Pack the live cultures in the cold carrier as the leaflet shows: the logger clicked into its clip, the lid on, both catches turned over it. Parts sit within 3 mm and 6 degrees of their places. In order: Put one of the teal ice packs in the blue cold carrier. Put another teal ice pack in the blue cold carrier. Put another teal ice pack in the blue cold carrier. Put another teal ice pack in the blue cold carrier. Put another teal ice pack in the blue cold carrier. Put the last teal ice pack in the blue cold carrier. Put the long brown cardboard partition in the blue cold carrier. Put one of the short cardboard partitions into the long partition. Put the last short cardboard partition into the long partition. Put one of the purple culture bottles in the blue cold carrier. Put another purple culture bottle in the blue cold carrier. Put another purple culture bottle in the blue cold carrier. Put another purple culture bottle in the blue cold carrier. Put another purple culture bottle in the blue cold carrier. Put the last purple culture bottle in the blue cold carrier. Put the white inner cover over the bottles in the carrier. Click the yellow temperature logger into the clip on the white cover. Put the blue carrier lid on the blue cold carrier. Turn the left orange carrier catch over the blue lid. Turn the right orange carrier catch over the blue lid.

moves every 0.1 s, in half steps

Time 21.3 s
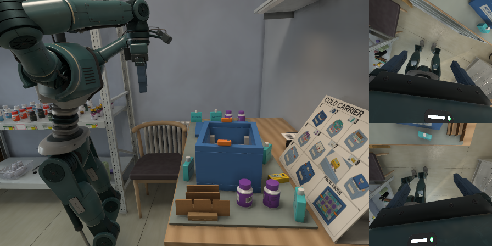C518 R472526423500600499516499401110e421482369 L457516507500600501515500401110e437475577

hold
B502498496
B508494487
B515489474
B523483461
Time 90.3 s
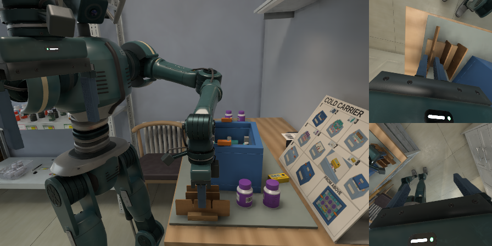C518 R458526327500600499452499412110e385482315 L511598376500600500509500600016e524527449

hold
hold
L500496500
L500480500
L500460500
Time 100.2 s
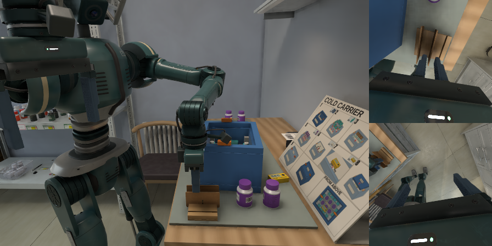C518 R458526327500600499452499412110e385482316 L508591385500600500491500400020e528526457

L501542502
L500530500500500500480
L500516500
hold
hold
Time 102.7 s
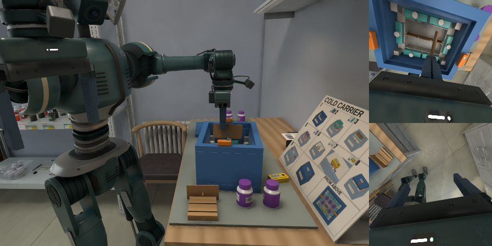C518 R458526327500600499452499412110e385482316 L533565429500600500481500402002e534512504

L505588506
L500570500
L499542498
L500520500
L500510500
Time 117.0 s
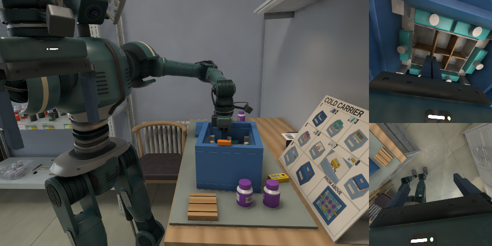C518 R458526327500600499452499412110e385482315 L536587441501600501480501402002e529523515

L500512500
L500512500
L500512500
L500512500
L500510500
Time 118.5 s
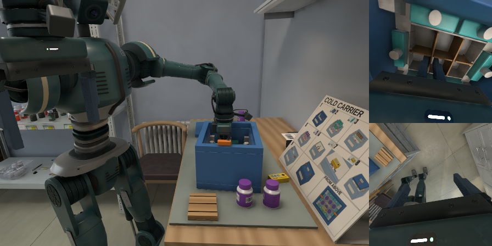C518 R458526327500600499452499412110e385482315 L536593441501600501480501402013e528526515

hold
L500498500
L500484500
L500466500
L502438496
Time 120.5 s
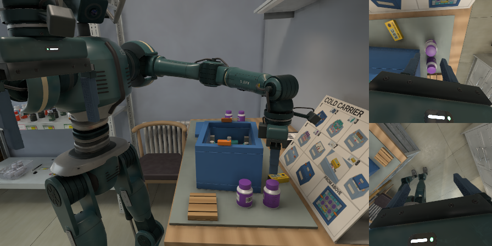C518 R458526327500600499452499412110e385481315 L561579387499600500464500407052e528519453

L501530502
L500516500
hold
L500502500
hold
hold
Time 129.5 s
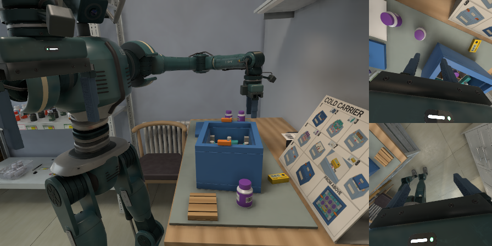C518 R458526327500600499452499412110e385481315 L570566471499600500506500400052e522515529

L536560561502480499500
L522570534502490499500
L510560515
L503540503
L499522498
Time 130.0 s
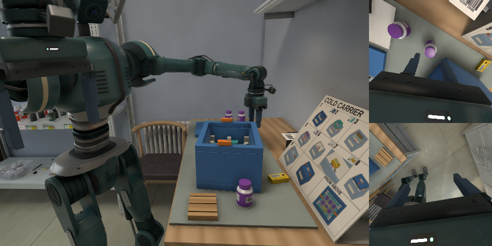C518 R458526327500600499452499412110e385481315 L575580481500600500516500401052e521518531

L499510498
L500504500
hold
hold
L500510500
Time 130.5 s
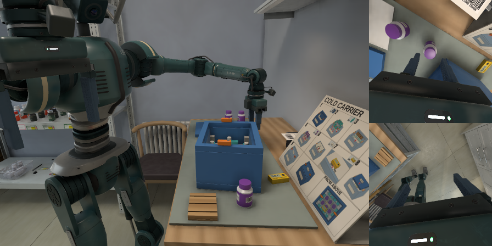C518 R458526327500600499452499412110e385481315 L575582480500600500516500401052e521519531

L501522502
L501538502
L501546502
L501540502
L500528500500500500460
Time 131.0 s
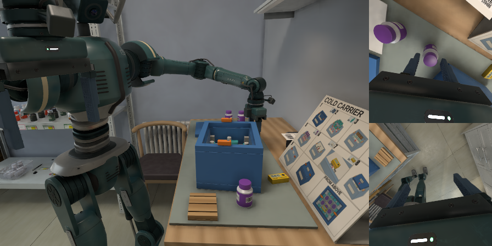C518 R458526327500600499452499412110e385481315 L576592481500600500516500401052e521522530

L500514500499500498460e501494502
L500506500500500500460e500492503
L501498502500500500461
hold
hold
L500496500
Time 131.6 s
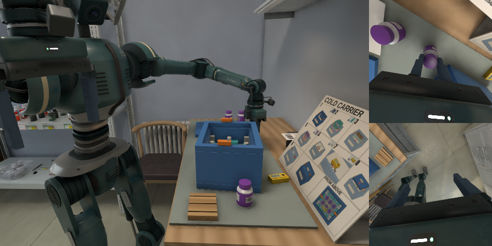C518 R458526327500600499452499412110e385482316 L576593481500600500516500401032e521521530

L500478500
L499456498
L499428498
L499404498
L500384500498500501500
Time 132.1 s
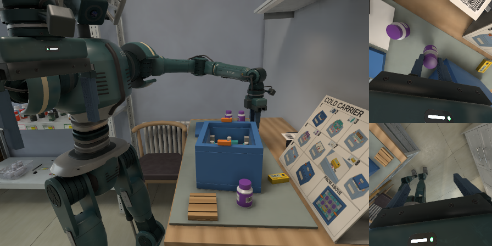C518 R458526327500600499452499412110e385482316 L575579481500600500516500401032e520517532

L499374498
L494378492
L485392481500498500500
L466418461500496500500
L444444440501494502500
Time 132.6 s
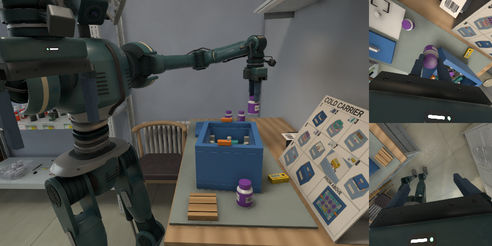C518 R458526327500600499452499412110e385482316 L572550477500600499517499402032e521510531

L426472418501492502500
L413490406500490500500e515490475
L409500401500490500500
L408502400498488501500
L410510403498488501500
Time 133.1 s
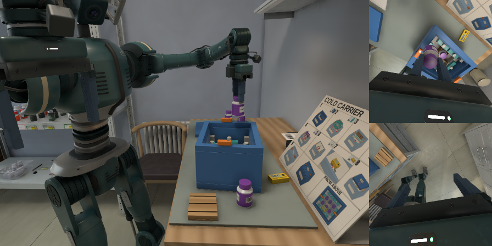C518 R458526327500600499452499412110e385482316 L552546456501600500525500403032e527509522

L414520407498490501500
L431542425498494501500
L451566447498496501500
L474588472
L491596489
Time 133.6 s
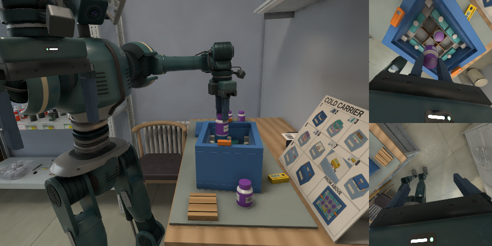C518 R458526327500600499452499412110e385482316 L534557436500600500531500405032e532514511

L499574498500500500500
L500546500
L500524500
L500512500e500496500
hold
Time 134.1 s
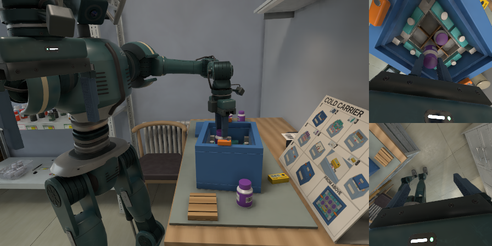C518 R458526327500600499452499412110e385482316 L533572436500600500531500405032e531519511

L501500502
L501500502
hold
hold
L500502500
L501506502501500502500
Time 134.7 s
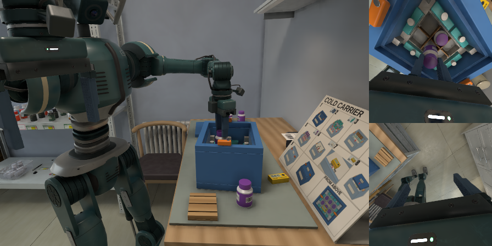C518 R458526327500600499452499412110e385482315 L533572436500600500531500405032e531518511

L501510502
L501512502
L500512500
L500512500
L500512500
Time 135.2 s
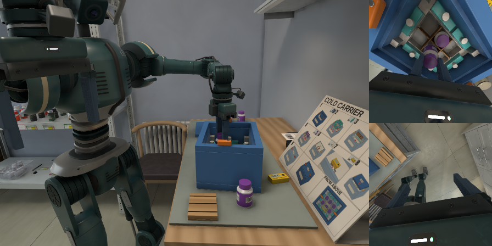C518 R458526327500600499452499412110e385482315 L534575436499600500531500405032e531519511

L500512500
L500510500
L500510500
L500512500
L500512500
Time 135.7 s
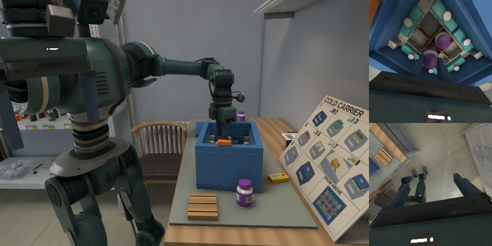C518 R458526327500600499452499412110e385482315 L534578436499600500531500405032e531521511

L500512500
L500510500
L500510500
L500510500
L500512500
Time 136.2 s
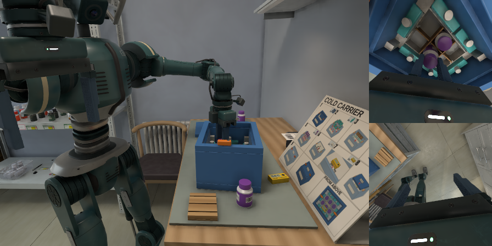C518 R458526327500600499452499412110e385482315 L533581436499600500531500405032e531522511

L500512500
L500512500
L500512500
L500512500
L500510500502500499500
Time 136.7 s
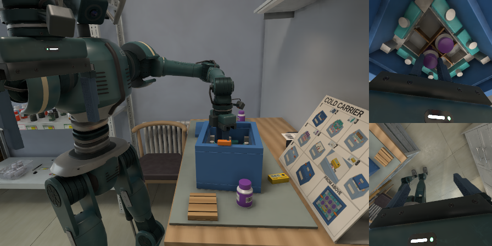C518 R458526327500600499452499412110e385482315 L534584436499600500531500405032e530523511

L500510500
L500510500
L500512500
L500508500
hold
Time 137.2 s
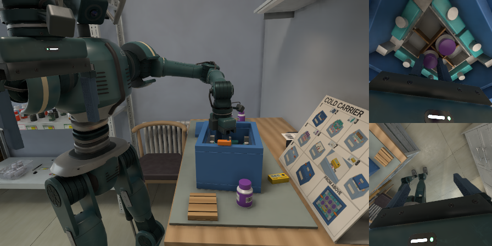C518 R458526327500600499452499412110e385482315 L534587436500600501531501405032e530524510

hold
L500500500500500500510
L500500500500500500507
hold
hold
L500498500
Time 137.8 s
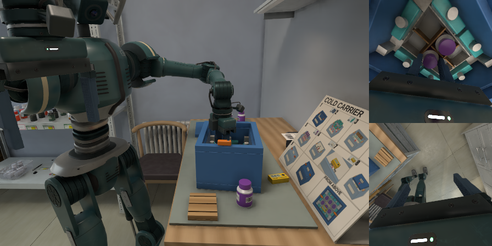C518 R458526327500600499452499412110e385482315 L534587436500600501531501405039e530524510

L500484500
L500464500
L500438497
L501420492500498500500
L504418473500494500500
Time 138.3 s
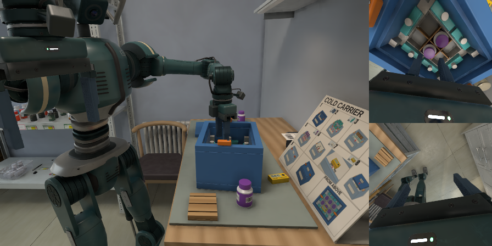C518 R458526327500600499452499412110e385482315 L534573435500600500533500405039e531520510

L508428450502492499513
L517448422503484495500
L522464400504478492500
L523478386504474489500
L523486383504472489500
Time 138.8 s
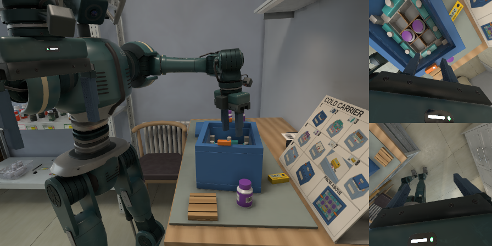C518 R458526327500600499452499412110e385482315 L539562411506600504549501413052e536515487

L522498387505472491500
L522512397504476492500
L517536419502482493500
L513556443501490494500
L509576470500496497500
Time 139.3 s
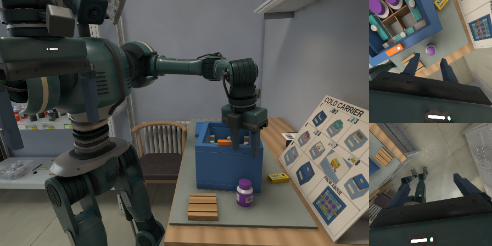C518 R458526327500600499452499412110e385482315 L543570389510599509563501422052e531515460

L506582488499498498500
L503564497
L500538500
L500518500
L500512503
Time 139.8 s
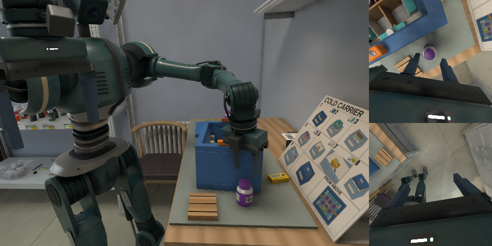C518 R458526327500600499452499412110e385482315 L543581388510599508563500423052e530522458

L501506502
hold
hold
L500502500
L500512500
L498522501502500499500
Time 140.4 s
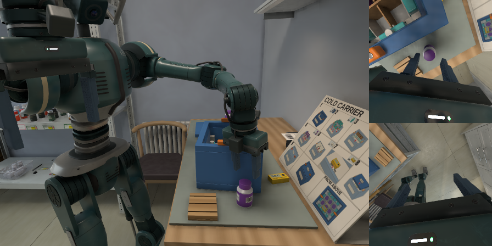C518 R458526327500600499452499412110e385482316 L543582388510599508563500423052e530523458

L498534501
L500542503
L500540503
L501530502500500500460
L500516500500500500460
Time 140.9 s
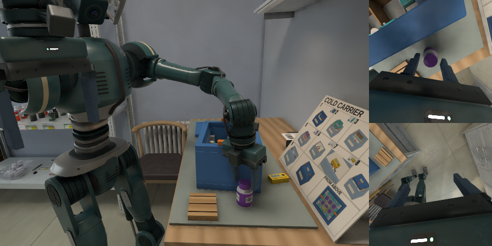C518 R458526327500600499452499412110e385482315 L543592389511599509563500423051e528527457

L500504500500500500460
L500500500500500500460
L500500500500500500467
hold
L500496500
L500480500
